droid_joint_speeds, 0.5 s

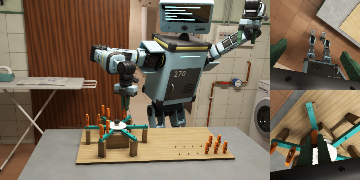R joints 78 104 -70 115 -87 84 -116, 284 -548 1029, 0 0 -100, 79 61 0, 11. L joints 143 28 -85 82 124 -116 63, 404 154 1373, 0 0 -100, 0 -100 0, 110. Torso joints 494. Base. Camera 1293 -1052 1445, -84 47 -27, 47 88 4

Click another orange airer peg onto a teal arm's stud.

[-0.05, -0.02, -0.06, -0.01, -0.04, -0.10, 0.00, 1.00, 0.00, -0.01, 0.00, -0.01, 0.00, 0.00, 0.00, 0.00, 0.000, 0.000, 0.000, 0.000]
